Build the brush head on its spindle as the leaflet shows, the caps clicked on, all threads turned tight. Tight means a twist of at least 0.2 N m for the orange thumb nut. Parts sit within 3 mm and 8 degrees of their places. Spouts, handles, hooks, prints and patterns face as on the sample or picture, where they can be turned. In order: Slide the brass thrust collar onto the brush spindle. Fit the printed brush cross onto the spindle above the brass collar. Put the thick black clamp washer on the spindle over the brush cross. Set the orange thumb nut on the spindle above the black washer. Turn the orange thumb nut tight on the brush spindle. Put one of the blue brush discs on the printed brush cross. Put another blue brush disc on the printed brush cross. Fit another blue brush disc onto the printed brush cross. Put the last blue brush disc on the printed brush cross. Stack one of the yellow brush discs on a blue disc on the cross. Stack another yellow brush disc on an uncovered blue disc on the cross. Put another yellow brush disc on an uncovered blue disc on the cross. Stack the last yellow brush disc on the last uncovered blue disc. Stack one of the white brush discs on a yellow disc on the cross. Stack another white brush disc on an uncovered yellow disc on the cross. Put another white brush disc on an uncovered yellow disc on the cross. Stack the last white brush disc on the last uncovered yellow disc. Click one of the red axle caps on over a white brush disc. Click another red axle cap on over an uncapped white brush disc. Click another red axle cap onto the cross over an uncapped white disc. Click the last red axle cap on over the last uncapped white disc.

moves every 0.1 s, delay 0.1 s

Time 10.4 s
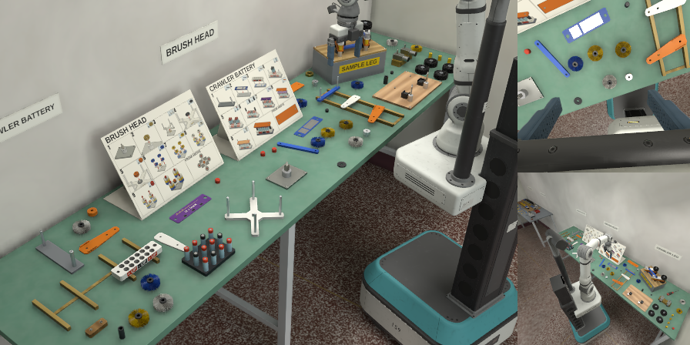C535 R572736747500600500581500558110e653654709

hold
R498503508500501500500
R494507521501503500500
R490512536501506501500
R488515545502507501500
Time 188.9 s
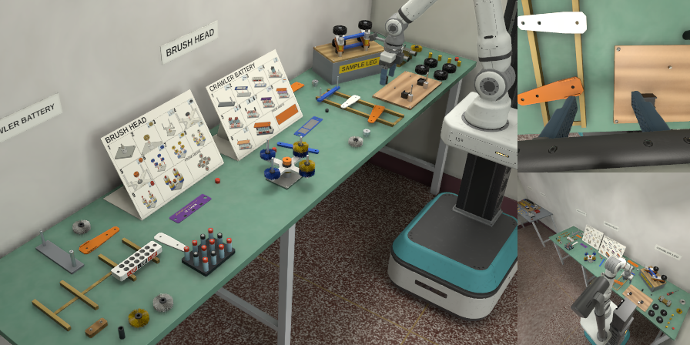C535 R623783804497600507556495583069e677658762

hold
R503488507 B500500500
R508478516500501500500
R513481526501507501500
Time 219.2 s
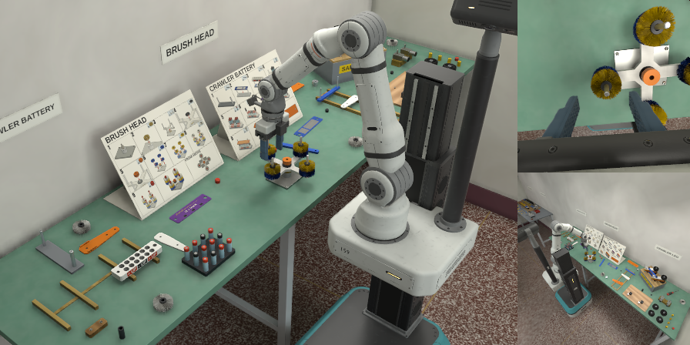C535 R508774664500600500564500577063e561658619

R480478465500494500500
R479493463499488500500
R477503458499487500500
R474506453500488500500
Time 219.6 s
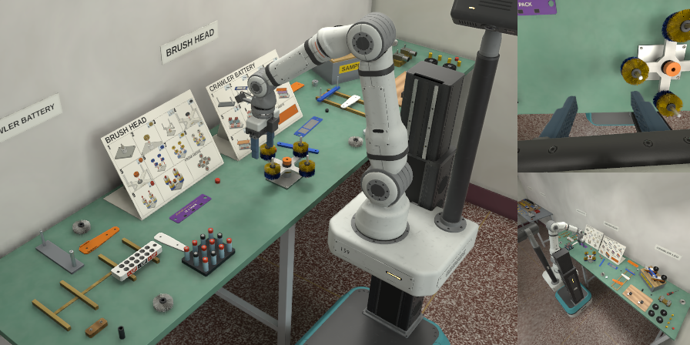C535 R500766650500600500555500584068e565656611

R472507451500489500500
R472508451499490500500
R472509451499490500500
R472508450500490501500
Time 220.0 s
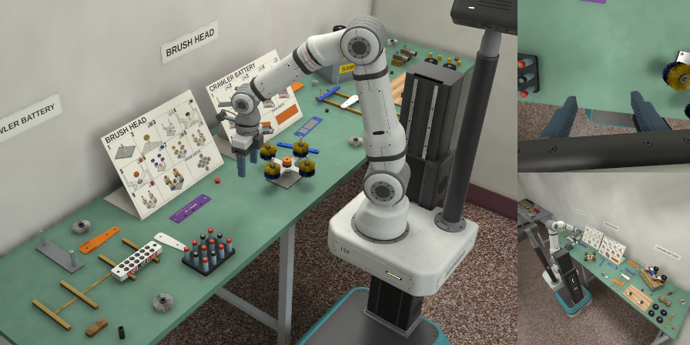C535 R489769631501600500542500591068e560656607

R471508450500490501500
R472508451499490500500
R472508451499490500500
R472508451499490501500
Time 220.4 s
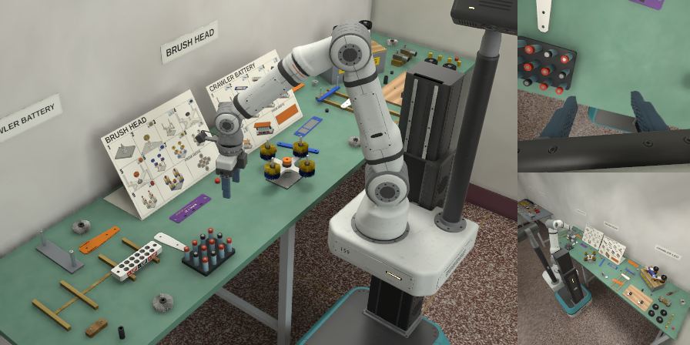C535 R477772611501600500528499596068e552659603

R471507451499490501500
R471508451499490500500
R472508451500490500500
R472508450500490500500
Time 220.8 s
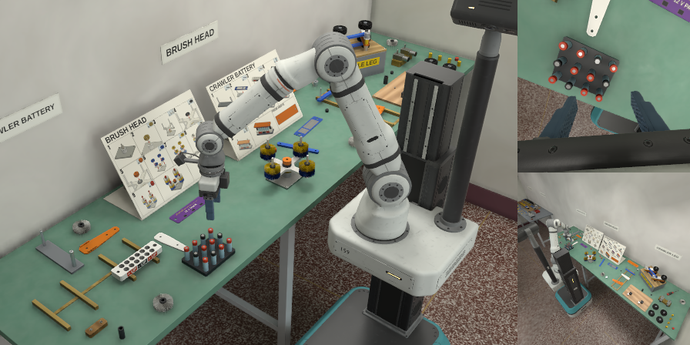C535 R465775591501600500514500599068e541663597

R472508451499490501500
R472508451499490501500
R472508451500490500500
R472507451500490500500
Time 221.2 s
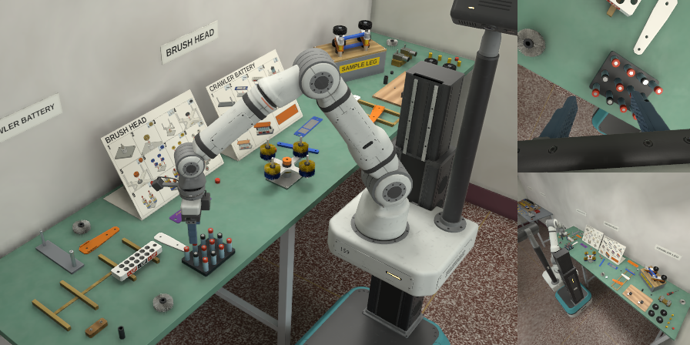C535 R454778571500600500500500600068e531669588

R473508452499489500500
R474508454499489501500
R477510459499489501500
R480514464500490500500
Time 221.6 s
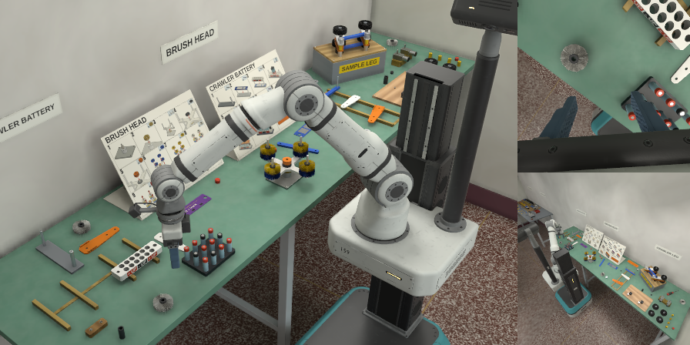C535 R442781551500600500485500599068e520678578

R483525470500494500500
R486535475
R491538485
R496532493
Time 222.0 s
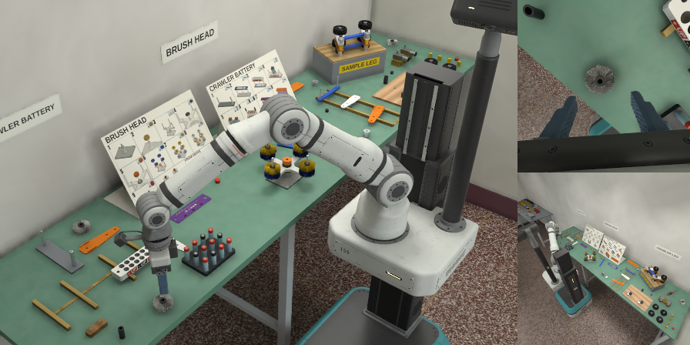C535 R435793540501600501478500597068e512689570

R499519499
hold
hold
hold
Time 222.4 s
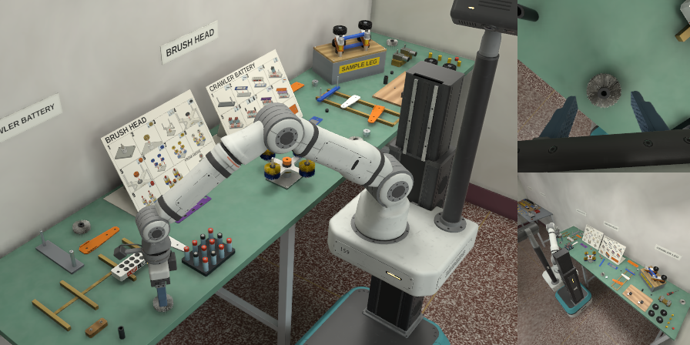C535 R435799539500600500478500598068e508694568

hold
hold
R500509500
R500517500
R500521500500499500500
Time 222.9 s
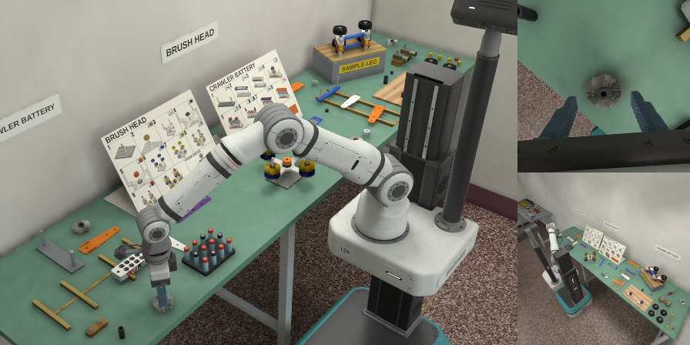C535 R435801539500600500478500598068e508695568

R500517500
R501515500
R500513500
R500508500
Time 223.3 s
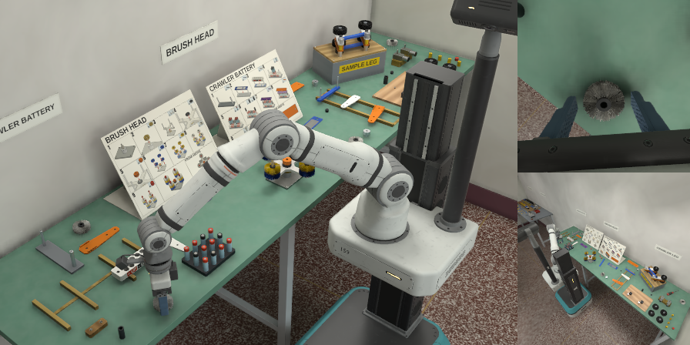C535 R435808539500600500477500597068e506698567

hold
hold
R500499500500500500479
hold
hold
